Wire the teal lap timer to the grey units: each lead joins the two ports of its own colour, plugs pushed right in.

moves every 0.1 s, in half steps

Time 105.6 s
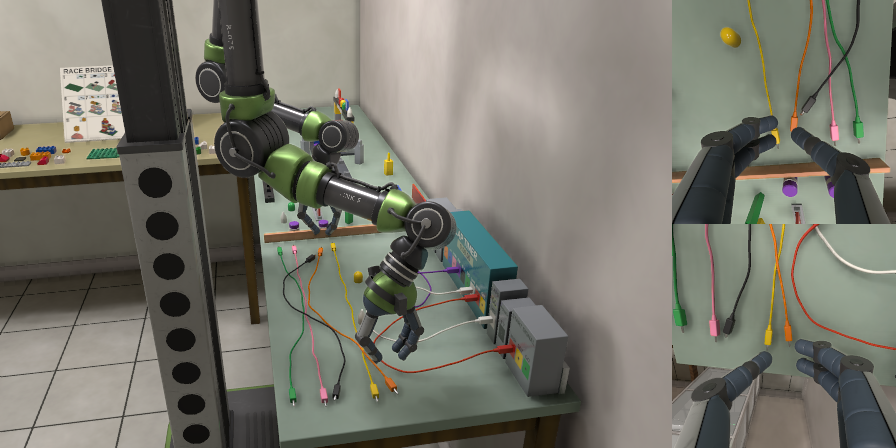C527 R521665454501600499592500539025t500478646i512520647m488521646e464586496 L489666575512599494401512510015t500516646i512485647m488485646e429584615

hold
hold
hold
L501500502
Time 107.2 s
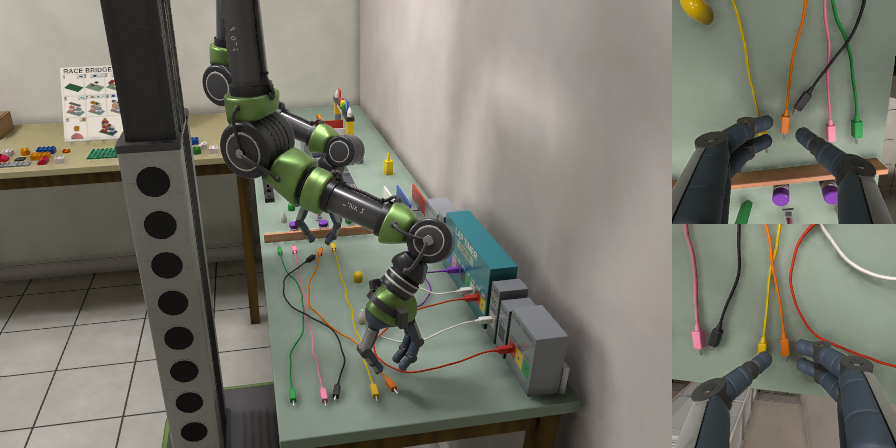C527 R523674455500600500592500539025t500478646i512520647m488521646e466586496 L489674575502600499400502509024t500521646i512480647m488480646e435585612

R500508500 L497508500
R498502501500500500500
R498500501 L498500501500500500500
hold
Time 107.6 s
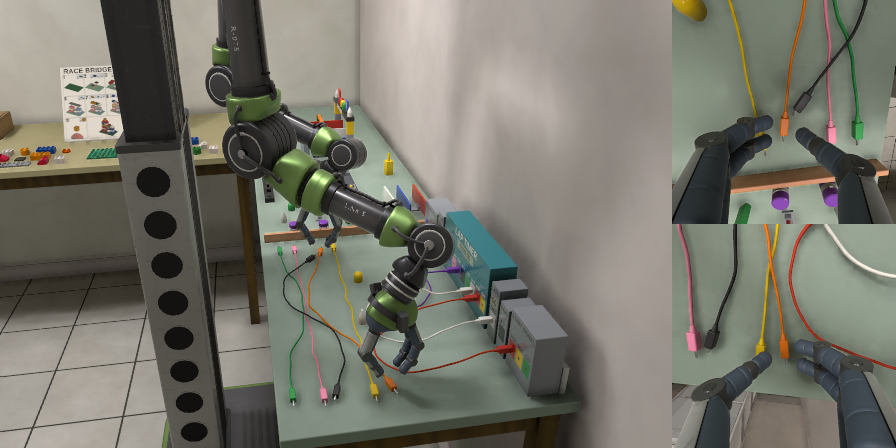C527 R523675455500600500592500539025t500478646i512520647m488521646e467586496 L488675575500600500400500509024t500521646i512480647m488480646e436586611

hold
hold
hold
R498508501t500504500i500497500m500496500 L498508501t500497500i500503500m500503500
R497516502500498500500t500504499i500497499m500497499 L497518502t500496498i500503499
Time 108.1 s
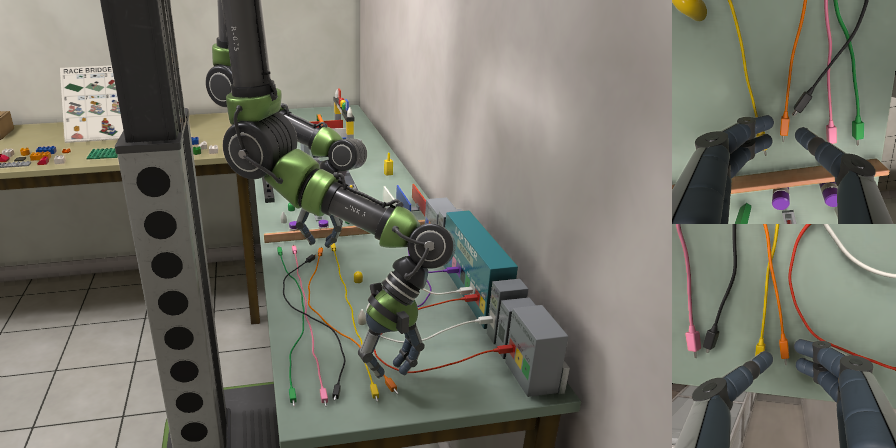C527 R523676455500600500592500539022t500480646i512519647m488519646e467586495 L489676575500600500400500509022t500520646i512481647m488481646e436586611

R497526502t500503500i500497500m500497500 L495528504t500497500i500503500
R497530502t500504498i500497499m500497499 L495534504t500496499i500503499m500503499
R498530501502498499500t500510497i500493498m500493498 L497532502t500491497i500507498m500507498
R498526501t500502500i500499500m500499500 L497526502t500498500i500502500m500502500
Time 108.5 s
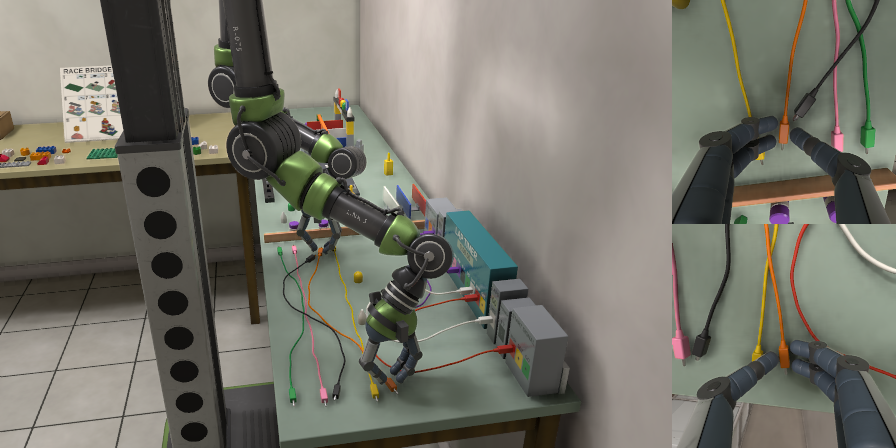C527 R523681455500600500591500540010t500487643i512514645m488514645e469586495 L488681576500600500400500509010t500513643i512486645m488486645e438586610

R498518501t500504499i500496499m500497499 L496518501t500503501i500498501m500498501
R498510501500500500500t500494502i500503501m500503501 L497512500
Ri500503501m500503501
hold
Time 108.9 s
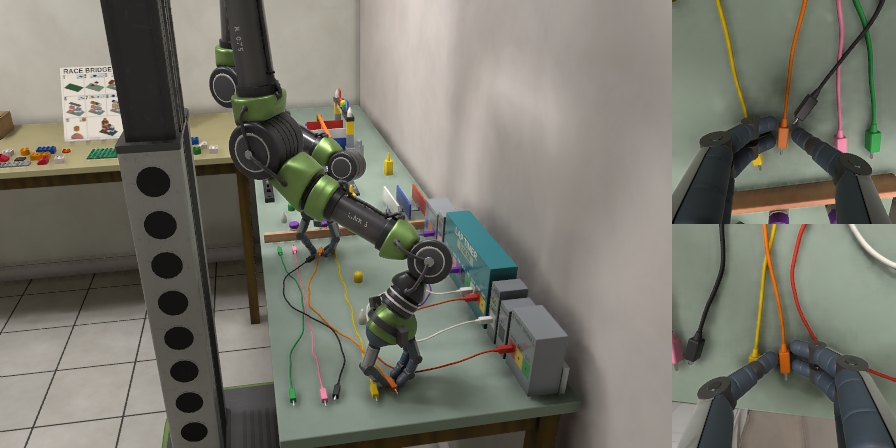C527 R523683455500600500591500541014t500484644i512516646m488516646e470586494 L488683576500600500400500509015t500517645i512484646m488484646e439586610

R497502500t500496502 Lt500502501
Rt500496502m500501501
Li500498501m500498501
Rt500495502m500501501
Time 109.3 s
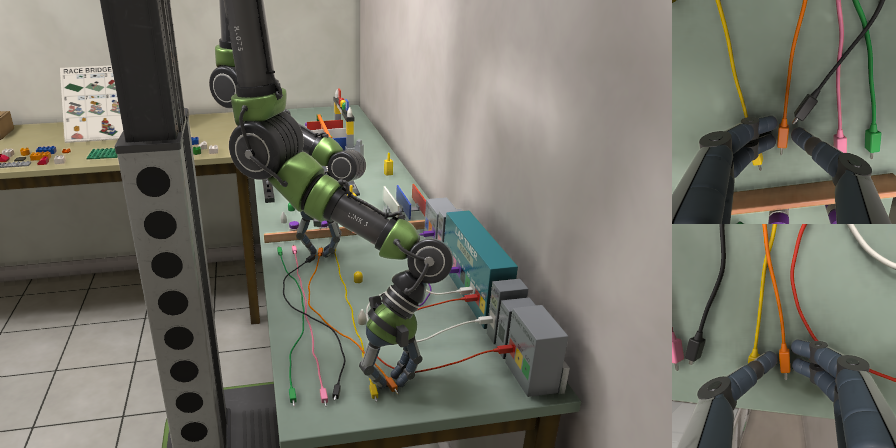C527 R523683455500600500591500541015t500484645i512517646m488516646e470586494 L488683576500600500400500509016t500517645i512484646m488484646e439586610

Lt500503501i500498501
Rt500498501i500499500m500499500 Lt500501501i500500501m500499501
R497502500t500504500i500496500m500496500 Lt500497501i500504501m500504501
Rm500495500
Rt500504500i500496500 Lt500495500i500505500m500505500
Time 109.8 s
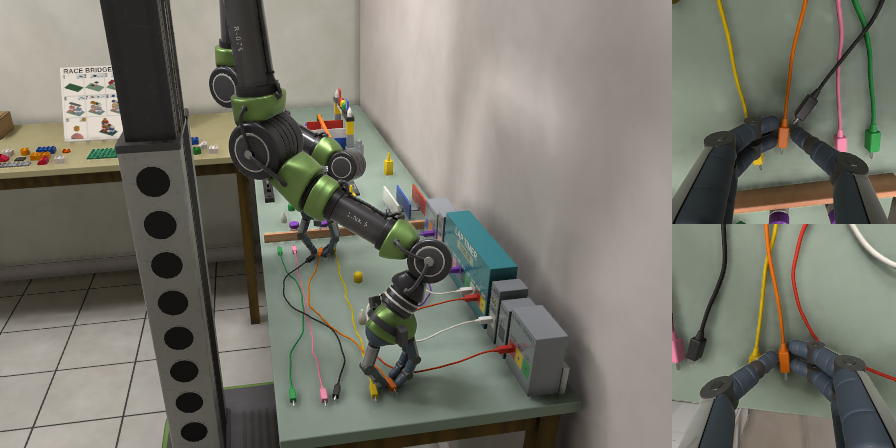C527 R523683455500600500591500541010t500486645i512514646m488513647e470586494 L488683576500600500400500509012t500515646i512487647m488487647e439586610

Rt500505500i500496500m500495500 Lt500494500i500506500m500506500
Rt500502500i500496500m500499500 L498502501t500494500i500506500m500506500
Rt500499500i500495500 Lt500498499i500502499m500502499
Rt500504498i500498499m500497498 Lt500494496i500505497m500505497
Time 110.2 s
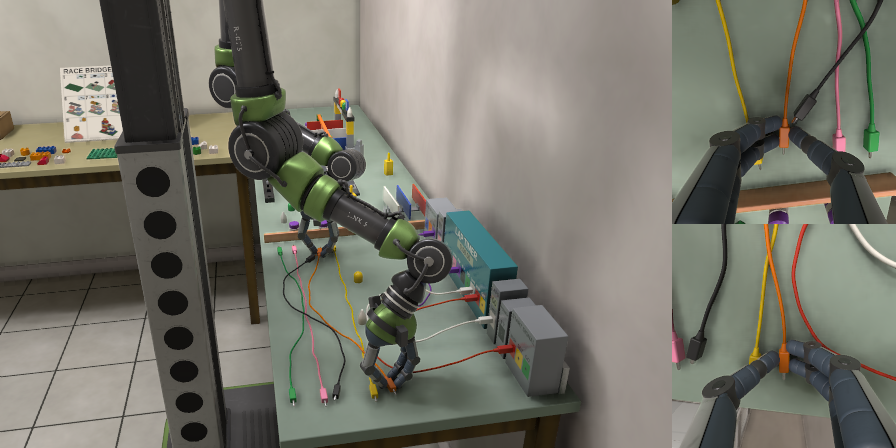C527 R523683455500600500591500541008t500487646i512511647m488512647e470586494 L488682576500600500400500509008t500514647i512489648m488489648e439586610

Rt500508497i500496498m500493498 Lt500489495i500508496m500508496
Rt500513495i500493497m500491497 Lt500487495i500509496m500509496
Ri500493497m500491497 Lt500489495
Ri500492497 Lt500489495
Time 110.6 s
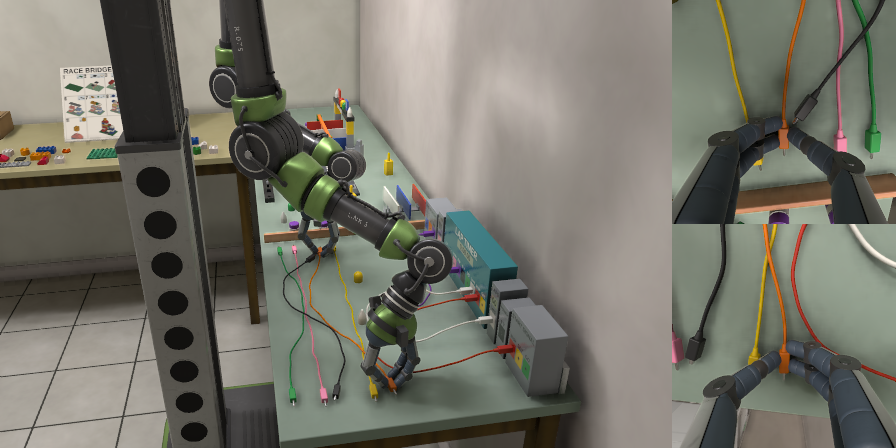C527 R523683455500600500591500541005t500489645i512511646m488511646e470586494 L488683576500600500400500509005t500512645i512490646m488489646e439586610

Lm500509496
hold
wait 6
R497492502 L499492498
R498478507 L499480498500500497500
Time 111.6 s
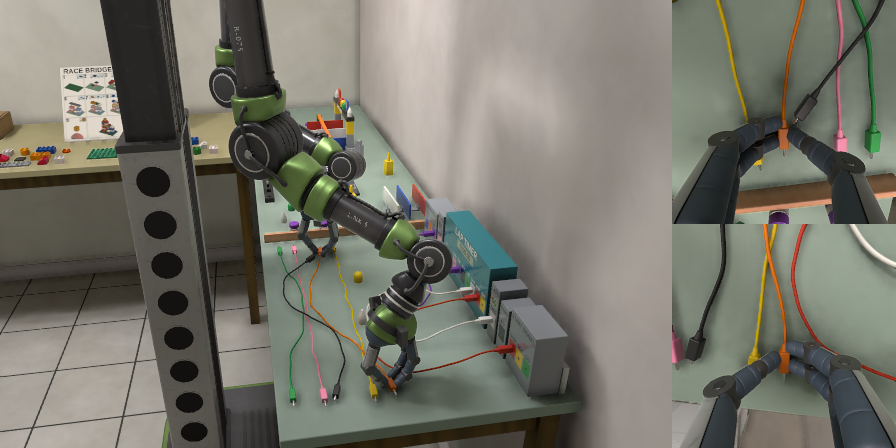C527 R523683455500600500591500541005t500489645i512511646m488511646e470586494 L488683576500600500400500509005t500512645i512490646m488489646e439586610

R499454518500496500500 L503456500497502493500t500491497i500508497m500508497
R500432536500492500500t500507498i500495498m500493498 L505434506493506485500t500493498i500506498m500506498
R503418562500482500500t500507497 L510418522491514476500
R505410586500474497500t500508497i500494498m500492497 L514410537489520470500
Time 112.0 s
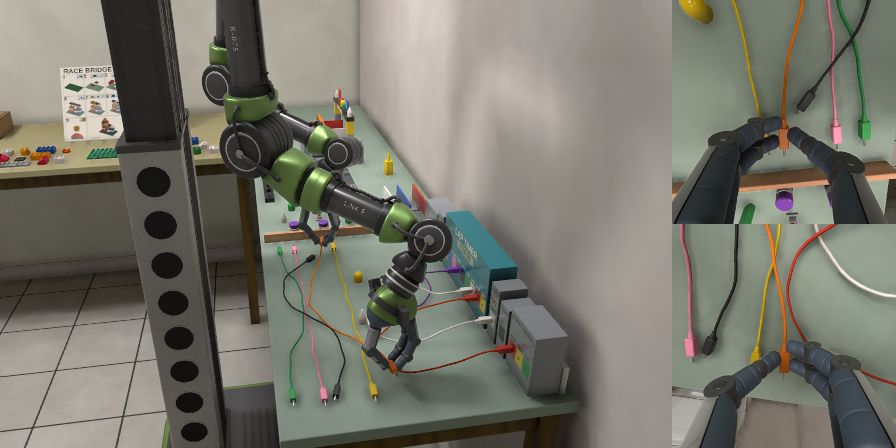C527 R523674460500600500590500544005t500489645i512511646m488511647e464586497 L489674576507600497401507512006t500512645i512489647m488489647e432585613

R508408603500468487500t500510496i500493497m500491496 L520408551491524466500t500491496i500508497m500508497
R508408609500464477500t500511496i500492497 L521410555492526468500t500490496m500509497
R509410611499464470500t500511495m500490496 L522410554496526470500t500489495i500510496m500510496
R509410611499464467500 L522410554500526472500
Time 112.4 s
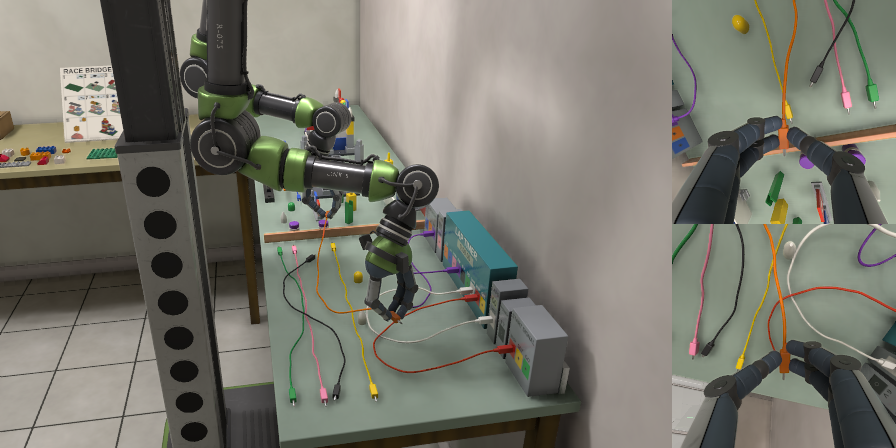C527 R525658477509600500579493561005t500489645i512511646m488511647e450585498 L493658585524597490407525525005t500512645i512490647m488489647e418581617

R510410612501464466500i500491496 L524410552503524472500
R510408612504462466500 L525410554507524474500
R510410612505462468500 L525410554510524474500
R513412612505462468500 L528414554512526477500
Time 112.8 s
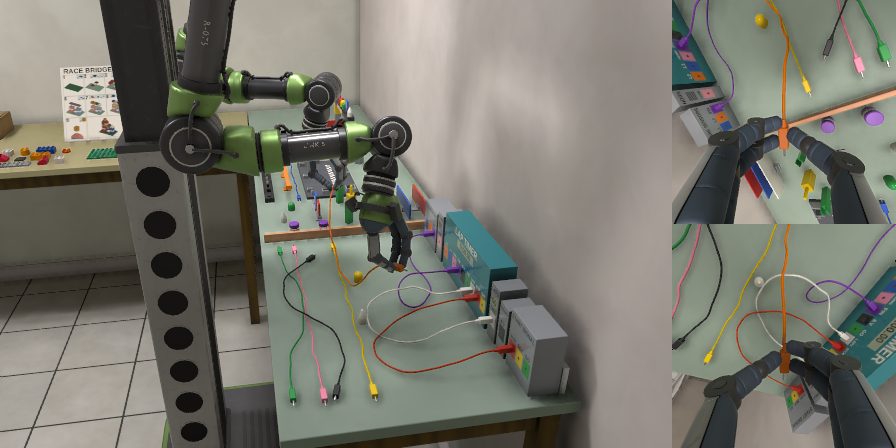C527 R527643495527596504562479575005t500489645i512511646m488511647e438582492 L498643593536592488416538539005t500511645i512490647m488489647e409578615

R521424616503460472500 L535424554516528482500
R528440618501456476500 L545440556519530485500
R541462618500452484500 L558460556521532494500
R550480616499450493500 L569480557518532501500
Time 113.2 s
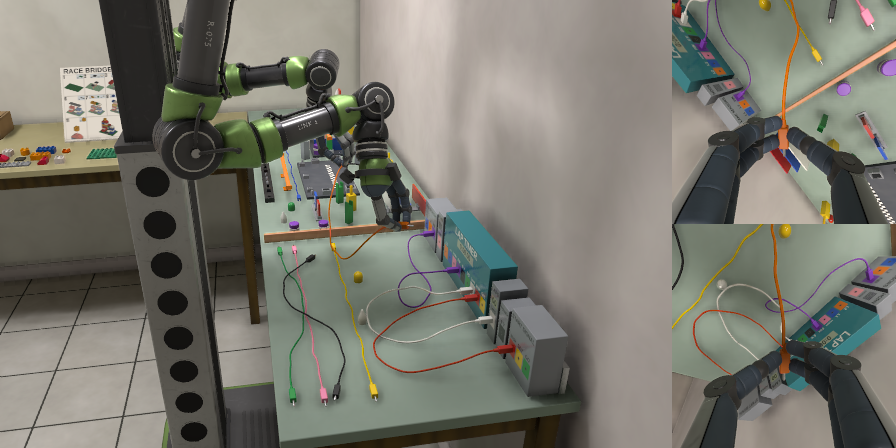C527 R531632515539591513539471588005t500489645i512511646m488511647e440582484 L504632603543590489428541556005t500511645i512490647m488489647e408578611

R556498614496450501500t500509496i500493497m500491496 L575498555515534509500
R559510609492452506500t500507497i500494498m500493497 L578510556511534514500
R558516607490452510500 L577516554507536518500
R557516603487454513500 L575516552503536520500t500490496i500509496m500509496
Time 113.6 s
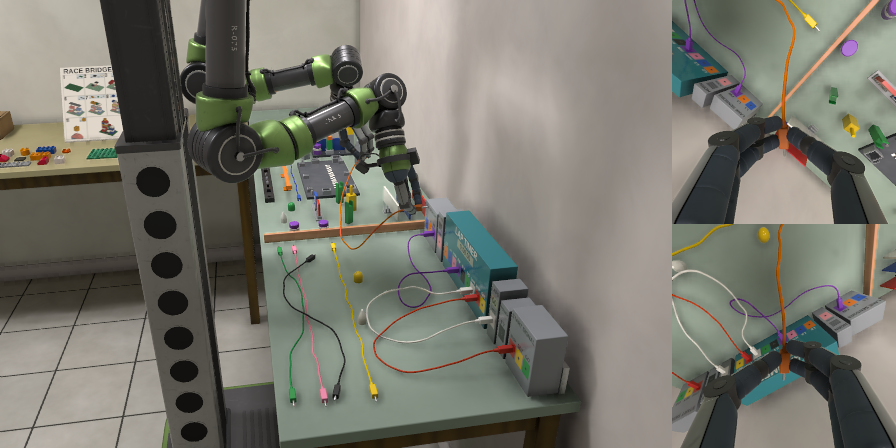C527 R539633531534592519517474595005t500489645i512511646m488511647e455586489 L515633611536593488437533570005t500511645i512490647m488489647e423583605

R554516600487454516500 L571516551500534523500t500492497i500508497m500508497
R551520592485458520500 L569518547498532522500t500493497i500507497m500507497
R545532579483462524500 L558526541497528518500
R537546562480468529500 L546534532496524511500
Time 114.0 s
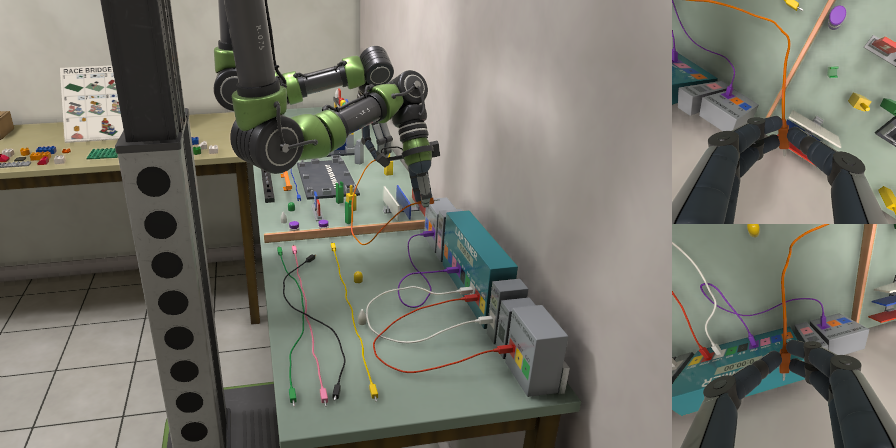C527 R548636548520596518494483598005t500489645i512511647m488511647e471586502 L527636619521596482448526581005t500512645i512490647m488489647e441586605

R524564542478476533500t500508497m500492497 L528544519497518502500
R514578524478482533500t500509497i500492497m500491497 L515550509499514498500t500492497
R506590511485486522500t500510496 L504556502500510497500
R501596502492490512500t500511495i500491496m500490496 L500560500500508497500
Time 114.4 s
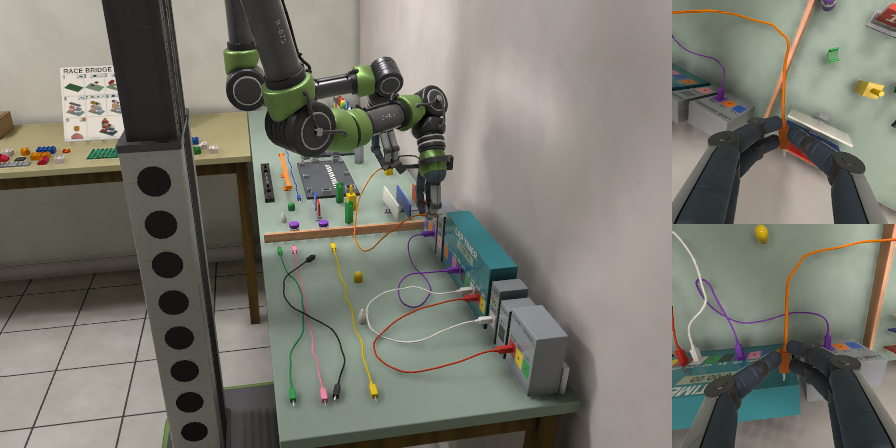C527 R552649555498600506481494598005t500489645i512511647m488511647e484583513 L532645623516596478457527586005t500512645i512490647m488489647e445586605

R499598498497490502500 L499562498499506498500
R499596498500492500500 L499560498499506498500
R499584498502492499500 L500552500
R500570500502494499500 L500544500500504497500
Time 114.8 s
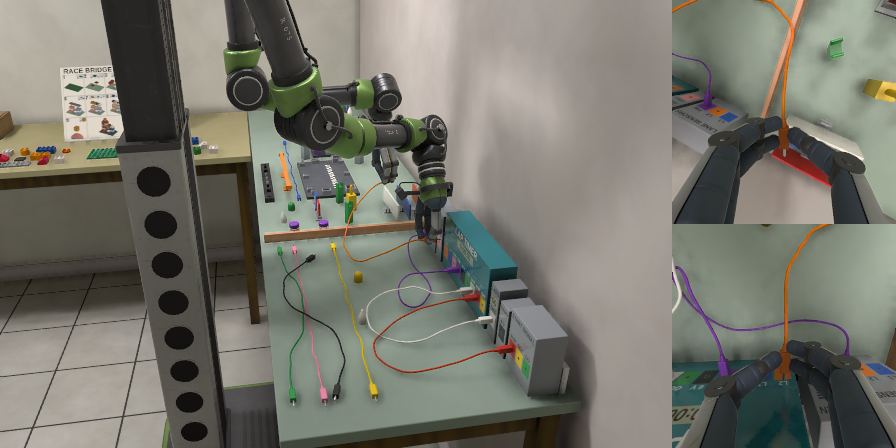C527 R552664555496600504477495597005t500490645i512511646m488511647e488581516 L532654623516596477460527587005t500512645i512490647m488489647e446586605

R499550498 L500530500
R500532500 L499520498
R499516498502498499500t500509496i500493497m500491496 L499510498500502500500
R499508498t500507497i500494498m500492497
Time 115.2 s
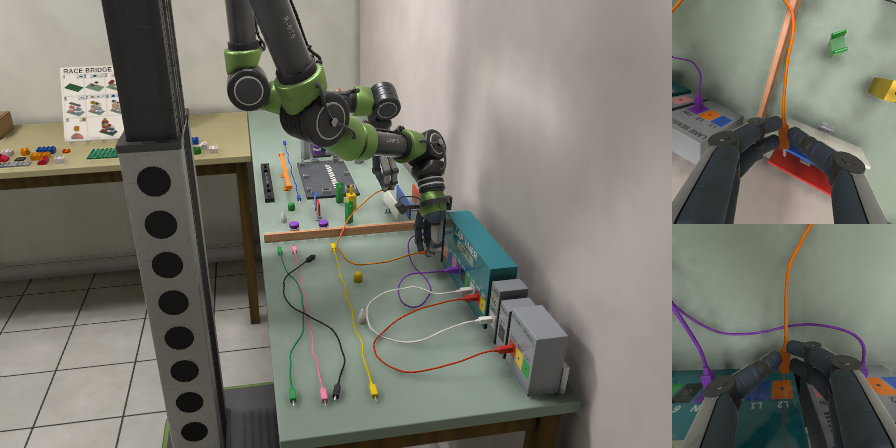C527 R552672555497600504474495597005t500490645i512511646m488511647e490581518 L533659623516596477461528588005t500512645i512490647m488489647e446586605

hold
hold
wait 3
R498498497
hold
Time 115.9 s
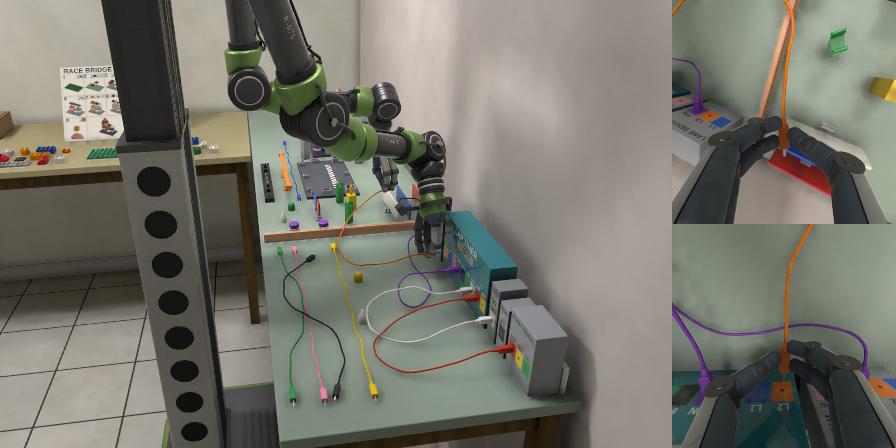C527 R553673555497600505474494596005t500489645i512511647m488511647e490581518 L533659623516596477462528588005t500512645i512490647m488489647e446586605

L498498497
hold
R499500498
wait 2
R503498498498498501500
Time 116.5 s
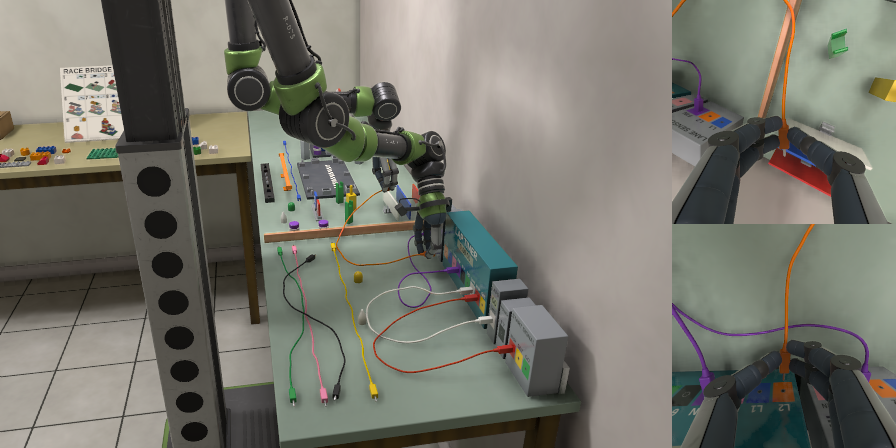C527 R552673555497600505474494596005t500489645i512511647m488511647e490581518 L533659623516596477462528588005t500512645i512490647m488489647e446586605

R509496498498496501500
R514496499498494501500
R517496499
R518496501500496500500
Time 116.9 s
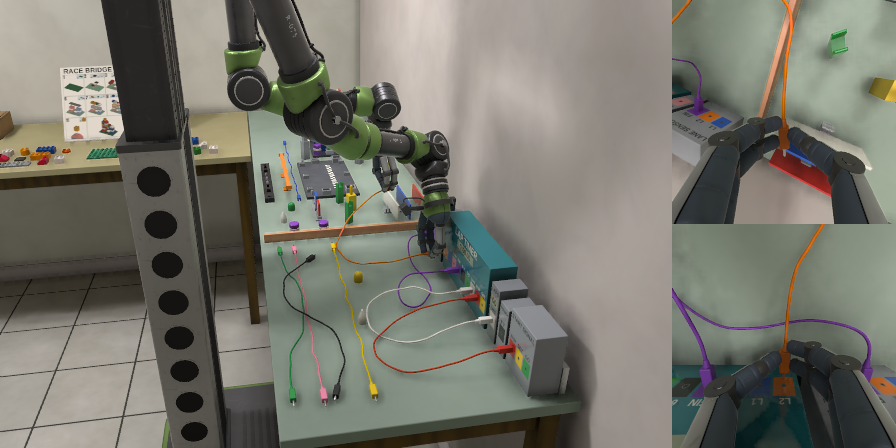C527 R555673555496600504471495596005t500489645i512511647m488511647e492580519 L533659623516596477462528588005t500512645i512490647m488489647e446586605

R518496501
R513498500
R510498500
Rt500508497
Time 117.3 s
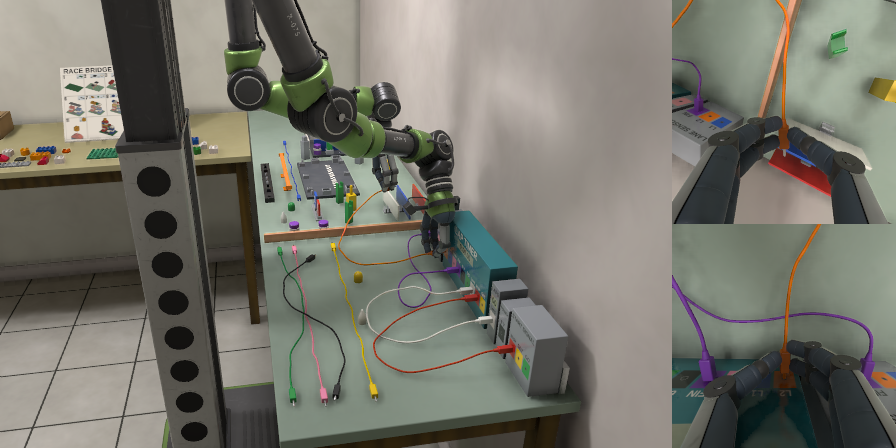C527 R557672555495600504471495595005t500489645i512511647m488512647e494579520 L532659623516596477462528588005t500512645i512490647m488489647e446586605

Rt500509497i500492497m500491497
Rt500510496m500490496
Ri500491497
Ri500491496
hold
R504498499t500514494i500488495m500487495
